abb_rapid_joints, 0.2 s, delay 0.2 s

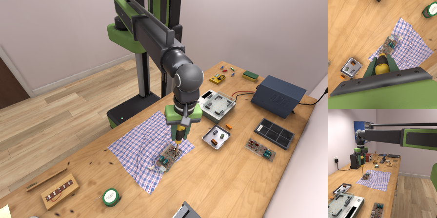R joints -67 275 0 -90 -167, 359 731 160, 1 -1 -100, 81 -59 1, 32. Torso joints 676. Camera 654 931 646, -51 -49 -70, -71 70 3
MoveAbsJ [-67.2,275.0,-0.4,-90.3,-166.8], vmax, fine, tool0;
g_MoveTo 32.4;
Set_torso [676.2];

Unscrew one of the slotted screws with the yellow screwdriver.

MoveAbsJ [-67.2,273.6,-0.1,-89.9,-166.9], vmax, fine, tool0;
g_MoveTo 0.0;
Set_torso [693.5];
